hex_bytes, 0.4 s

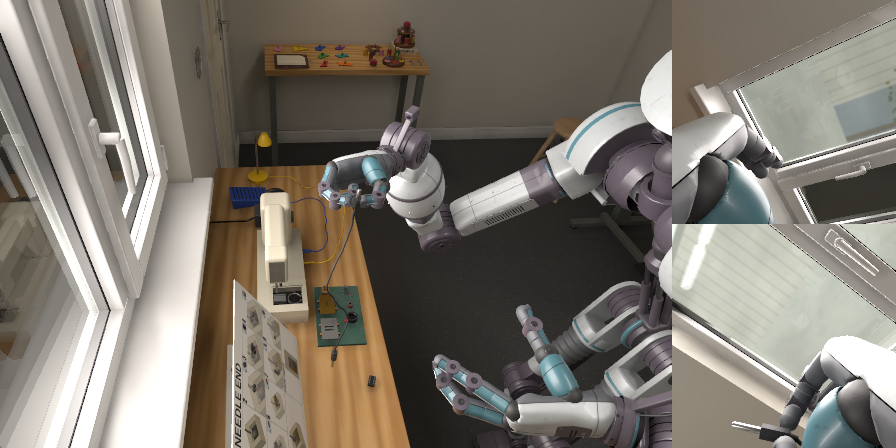R 55 501 635, 1 5 -100, -100 3 -1, 2, tips 25 41 133, 27 69 136, 9 56 79. L 237 544 399, -48 -6 88, 85 -28 44, 119, tips 21 14 152, 30 -130 154, 6 -130 154. Base. Camera 1136, 3 65 76, 100 -5 0

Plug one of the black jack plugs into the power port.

800800800800800800FFF800800800800800800800800800800800800800800800000800800800800800800800800800800800800
